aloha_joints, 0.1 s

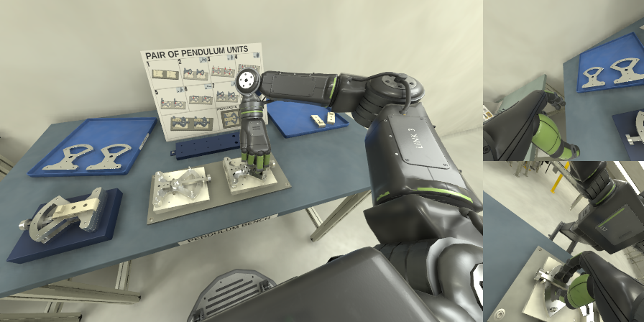R joints 102 39 -100 91 135 -104 -118, 383 -175 44, -3 6 -100, -99 14 4, 15, tips 15 32 124, 24 62 125, 6 62 125, -10 40 65, -22 39 58. L joints 109 86 -75 104 80 -91 30, 419 481 180, 1 0 -100, -96 -26 0, 80, tips 15 1 124, 24 -95 125, 7 -94 125, -10 -40 66, -22 -39 60. Torso joints 290. Base. Camera 96 -25 408, 64 -22 -74, -33 -94 0
[1.894, 1.507, -1.302, 1.807, 1.392, -1.581, 0.517, 0.84, 0.015, 0.001, 0.124, 0.024, -0.095, 0.125, 0.007, -0.094, 0.125, -0.010, -0.040, 0.066, -0.022, -0.039, 0.060, 1.779, 0.681, -1.750, 1.593, 2.354, -1.815, -2.058, 0.16, 0.015, 0.032, 0.124, 0.024, 0.062, 0.125, 0.006, 0.062, 0.125, -0.010, 0.040, 0.065, -0.022, 0.039, 0.058, 0.290, 0.000, 0.000, 0.000]

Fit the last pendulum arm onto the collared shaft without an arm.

[1.883, 1.487, -1.309, 1.807, 1.365, -1.580, 0.568, 0.59, 0.015, -0.011, 0.124, 0.024, -0.083, 0.125, 0.007, -0.082, 0.125, -0.010, -0.040, 0.066, -0.021, -0.039, 0.059, 1.793, 0.681, -1.738, 1.587, 2.367, -1.835, -2.049, 0.17, 0.015, 0.032, 0.124, 0.023, 0.062, 0.126, 0.007, 0.063, 0.126, -0.010, 0.040, 0.065, -0.021, 0.039, 0.059, 0.290, 0.000, 0.000, 0.000]
